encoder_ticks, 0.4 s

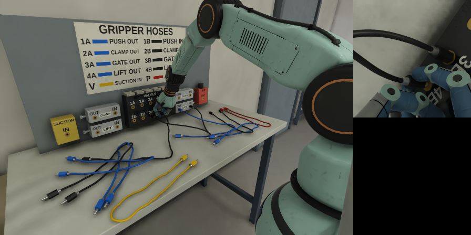R joints 12 54 69 17 24 -26, 708 -126 53, 45 1 -89, 89 0 45, 19, tips 0 27 99, 12 2 141, -13 1 142. Torso joints 281. Base. Camera -57 398 413, 72 -59 -37, -63 -77 -1
2181,2662,2836,2245,2326,1755,19,0,27,99,12,2,141,-13,1,142,281,0,0,2048

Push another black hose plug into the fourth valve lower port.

2179,2682,2789,2228,2350,1776,4,0,27,99,-1,2,135,1,1,136,282,0,0,2048
